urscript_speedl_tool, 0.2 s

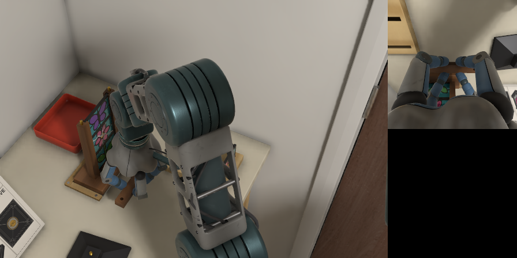R -120 993 662, -8 100 3, -95 -6 -32, 30, tips 0 -24 155, 24 0 155, 0 25 156, -25 0 156. Base. Camera 1064, 1 77 63, 100 -1 0

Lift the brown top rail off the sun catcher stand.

speedl(in_tool([0.009, -0.007, 0.127, 0.22, 0.19, 0.00]), a=5)
rq_move(231)
set_thumb([0.000, 0.000, 0.000])
set_index([0.000, 0.000, 0.000])
set_middle([0.000, 0.000, 0.000])
set_ring([0.000, 0.000, 0.000])
set_base([0.000, 0.000, 0.00])
